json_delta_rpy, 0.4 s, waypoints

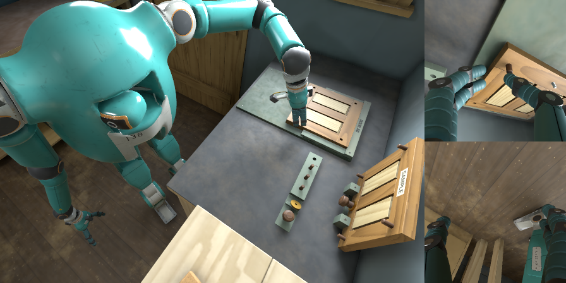R -35 -403 357, 23 5 -97, -78 61 -16, 126, tips 0 -75 146, 12 74 147, -12 74 147. L 433 419 915, 28 22 -93, -59 81 1, 25, tips 0 21 145, 12 -21 147, -12 -21 147. Base. Camera 540 -124 1461, -39 39 -83, 72 70 -1

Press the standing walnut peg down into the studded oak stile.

{"right": {"position": {"x": 0.7, "y": 0.1, "z": 0.3}, "rotation": {"roll": -0.1, "pitch": 0.0, "yaw": 0.0}}, "left": {"position": {"x": -0.6, "y": -0.6, "z": -13.3}, "rotation": {"roll": -0.7, "pitch": 0.2, "yaw": 0.1}, "grip": 0.23, "thumb": {"thumb_x": 0.0, "thumb_y": 4.7, "thumb_z": 2.9}, "index": {"index_x": 0.0, "index_y": -0.5, "index_z": 0.0}, "middle": {"middle_x": 0.0, "middle_y": -0.2, "middle_z": 0.1}}}
